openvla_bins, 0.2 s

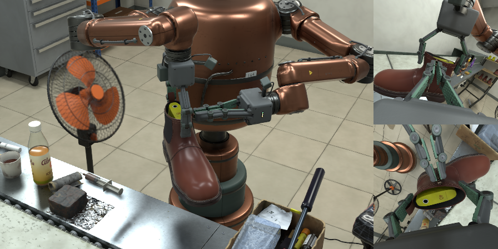R -22 -9 1343, -1 86 51, 27 50 -82, 128. L 38 -27 1331, -95 15 -26, -30 -52 80, 7. Camera 1906, 1 -86 -51

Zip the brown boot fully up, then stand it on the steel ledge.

128 128 128 128 128 128 222 128 128 128 128 128 128 37
